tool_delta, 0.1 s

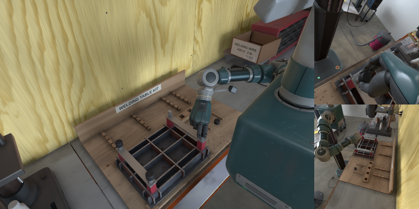R 153 588 548, 0 100 -1, -33 -1 -95, 20, tips 16 28 124, 24 63 125, 5 62 125, -10 43 56, -22 42 51. Base. Camera 749, -4 62 79, 100 6 0

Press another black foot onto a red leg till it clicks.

R500500513500500500485t502533487i497483493m500484493r500500500l500500500 B500500500
